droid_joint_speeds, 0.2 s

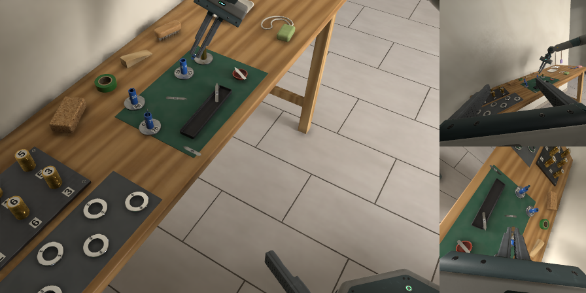R joints 98 98 -108 88 -78 51 -83, 502 -731 128, 51 9 -86, 81 -40 44, 8. L joints 39 34 -34 122 -98 41 -19, 581 -5 321, 31 -95 -7, -95 -31 -3, 128. Torso joints 711. Camera 619 172 805, -12 -63 -77, -98 21 -1

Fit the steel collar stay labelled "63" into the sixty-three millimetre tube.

[-0.01, -0.10, -0.17, -0.64, 1.08, -0.10, -0.11, 0.95, 0.00, 0.00, 0.00, 0.00, 0.00, 0.00, 0.00, 0.00, 0.000]
